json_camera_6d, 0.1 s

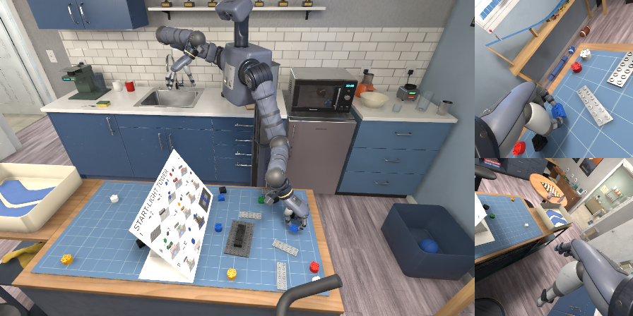R -270 -354 1155, 1 82 57, -91 24 -33, 96, tips 15 -12 123, 21 106 124, 4 106 125, -13 107 122, -28 104 102. L 225 265 929, 1 82 57, -87 -27 41, 14, tips 15 -26 124, 16 -66 125, 6 -45 63, -10 -42 57, -22 -42 51. Base. Camera 819, -1 -82 -57
{"right": {"position": [-0.270, -0.354, 1.155], "rotation": [0.413, 0.520, -0.748, -0.911, 0.243, -0.335], "gripper": 0.096, "thumb": [0.015, -0.012, 0.123], "index": [0.021, 0.106, 0.124], "middle": [0.004, 0.106, 0.125], "ring": [-0.013, 0.107, 0.122], "little": [-0.028, 0.104, 0.102]}, "left": {"position": [0.225, 0.265, 0.929], "rotation": [-0.492, 0.504, -0.710, -0.871, -0.273, 0.409], "gripper": 0.014, "thumb": [0.015, -0.026, 0.124], "index": [0.016, -0.066, 0.125], "middle": [0.006, -0.045, 0.063], "ring": [-0.010, -0.042, 0.057], "little": [-0.022, -0.042, 0.051]}, "base": [0.000, 0.000, 0.000]}

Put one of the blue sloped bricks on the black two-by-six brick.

{"right": {"position": [-0.270, -0.354, 1.155], "rotation": [0.413, 0.519, -0.748, -0.911, 0.243, -0.335], "gripper": 0.096, "thumb": [0.015, -0.012, 0.123], "index": [0.021, 0.106, 0.124], "middle": [0.004, 0.106, 0.125], "ring": [-0.013, 0.107, 0.122], "little": [-0.028, 0.104, 0.102]}, "left": {"position": [0.175, 0.266, 0.921], "rotation": [-0.758, 0.381, -0.529, -0.652, -0.431, 0.624], "gripper": 0.000, "thumb": [0.020, -0.064, 0.108], "index": [0.022, -0.029, 0.108], "middle": [0.006, -0.045, 0.063], "ring": [-0.011, -0.043, 0.056], "little": [-0.021, -0.041, 0.051]}, "base": [0.000, 0.000, 0.000]}
